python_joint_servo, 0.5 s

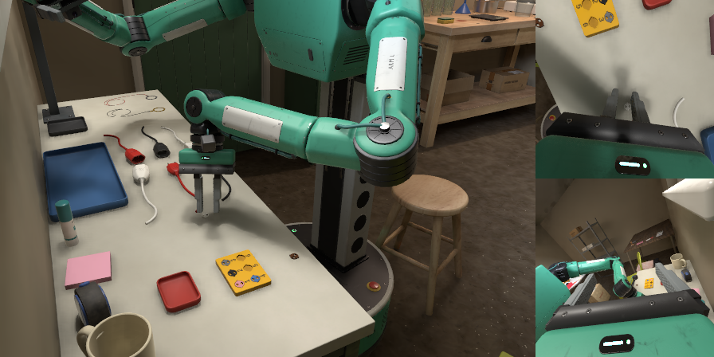R joints 64 34 -44 87 -44 67 -40, 625 -67 429, -17 98 -7, 94 14 -31, 110. L joints 55 37 -77 112 -135 102 120, 523 179 43, 20 25 -95, 77 -64 0, 24. Torso joints 643. Camera 898 854 527, -55 -69 -48, -79 62 1
right.servo_j([1.110, 0.592, -0.763, 1.523, -0.763, 1.173, -0.700])
right.gripper.move(0.110)
left.servo_j([0.958, 0.640, -1.336, 1.963, -2.359, 1.785, 2.092])
left.gripper.move(0.024)
torso.move(0.643)

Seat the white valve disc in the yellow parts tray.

right.servo_j([1.111, 0.593, -0.762, 1.523, -0.763, 1.173, -0.698])
left.servo_j([0.948, 0.580, -1.363, 1.932, -2.379, 1.783, 2.126])
torso.move(0.642)
